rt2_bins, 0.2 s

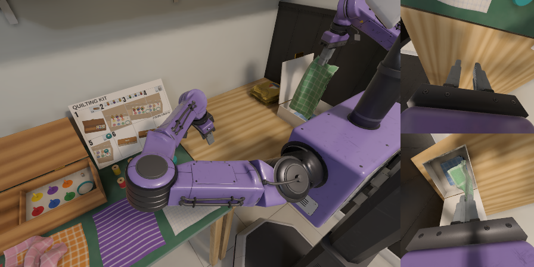R 377 -360 360, 10 -2 -99, 18 98 0, 4. L 422 211 159, 2 -31 -95, 100 5 0, 30. Base. Camera -65 541 717, 64 -38 -67, -53 -85 -2

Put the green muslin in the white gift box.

0 128 126 111 128 129 128 245 128 128 128 128 128 128 174 128 128 128
